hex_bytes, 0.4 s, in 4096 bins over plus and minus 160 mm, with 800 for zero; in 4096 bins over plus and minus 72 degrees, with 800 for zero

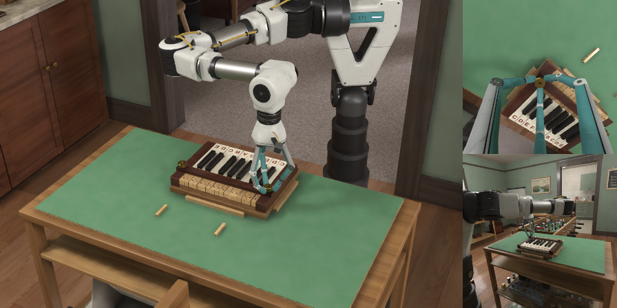R 70 985 1355, 0 100 -1, -96 0 28, 20, tips 0 -16 199, 15 8 199, -14 9 199. Base. Camera 1072, -1 54 84, 100 3 0

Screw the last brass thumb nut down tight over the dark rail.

7FD8028088067FF588DAD8007A580E85B8388167A9844816800800800
